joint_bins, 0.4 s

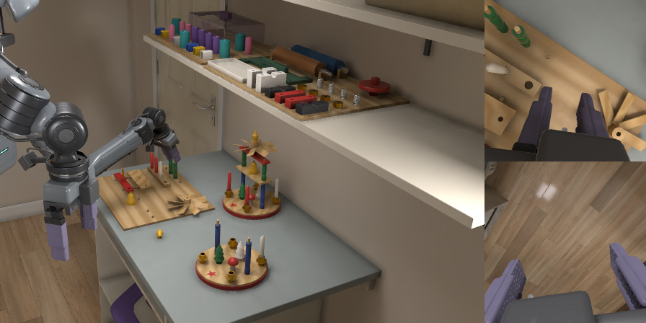R joints 141 -7 133 76 74 57 -147, 540 -374 503, 0 0 -100, 0 -100 0, 94. L joints 11 18 57 95 10 -90 -3, 323 752 156, 22 38 -90, 90 -42 4, 30. Torso joints 608. Base. Camera 1002 -1143 1043, -19 89 -41, 97 22 4

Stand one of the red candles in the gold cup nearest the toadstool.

128 128 128 128 128 128 128 255 126 147 158 98 128 142 122 80 128 128 128 128
